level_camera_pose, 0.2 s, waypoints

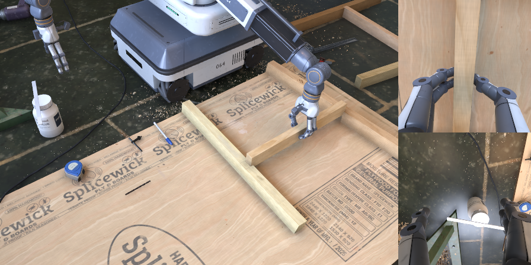R -531 874 1264, 0 100 0, 59 0 -81, 126, tips 0 -75 146, 12 74 147, -12 74 147. L 366 1058 1070, -12 99 -11, -59 2 81, 21, tips 0 19 145, 12 -20 146, -12 -20 146. Camera 1139, 0 70 71, 100 0 0
R367718566500600500559500419126t500500500i500500500m500500500 L591765517488599489441502581021t500500500i500500500m500500500

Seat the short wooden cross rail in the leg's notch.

L591767517488599489441502581007t500469483i500525489m500525489
